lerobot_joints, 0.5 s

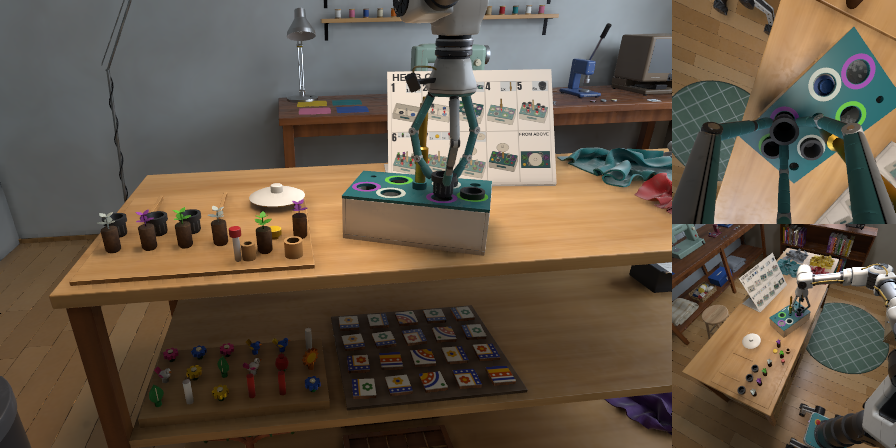R joints 55 76 -68 91 81 -77 23, 490 -583 135, 0 0 -100, 99 -14 0, 39, tips 0 -26 199, 23 14 199, -23 13 199. Torso joints 507. Base. Camera -301 -303 408, 91 -9 -41, -11 -99 -2
{"j1.pos": 54.5, "j2.pos": 75.7, "j3.pos": -68.5, "j4.pos": 90.9, "j5.pos": 80.6, "j6.pos": -77.1, "j7.pos": 22.7, "grip.pos": 23, "thumb_x.pos": 0.0, "thumb_y.pos": -25.6, "thumb_z.pos": 198.7, "index_x.pos": 22.8, "index_y.pos": 13.7, "index_z.pos": 198.9, "middle_x.pos": -22.6, "middle_y.pos": 13.1, "middle_z.pos": 198.8, "t1.pos": 506.7, "forward.pos": 0.0, "left.pos": 0.0, "turn_left.pos": 0.0}

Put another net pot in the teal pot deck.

{"j1.pos": 55.8, "j2.pos": 75.3, "j3.pos": -71.5, "j4.pos": 90.4, "j5.pos": 80.7, "j6.pos": -75.2, "j7.pos": 22.9, "grip.pos": 14, "thumb_x.pos": 0.0, "thumb_y.pos": -18.6, "thumb_z.pos": 197.2, "index_x.pos": 14.0, "index_y.pos": 8.3, "index_z.pos": 196.4, "middle_x.pos": -13.7, "middle_y.pos": 7.9, "middle_z.pos": 196.3, "t1.pos": 506.7, "forward.pos": 0.0, "left.pos": 0.0, "turn_left.pos": 0.0}
